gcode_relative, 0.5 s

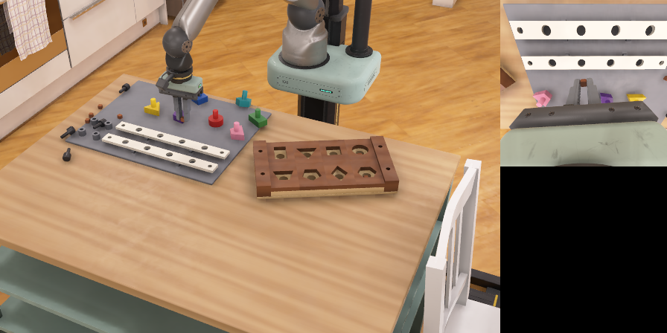R 540 -161 95, 1 -1 -100, 8 -100 1, 12. Camera 1871 694 1098, -72 -35 -60, -43 90 -1

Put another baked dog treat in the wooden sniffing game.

G91 G1 X10.1 Y118.8 Z0.1 A-0.1 B0.0 C7.1 S9.4
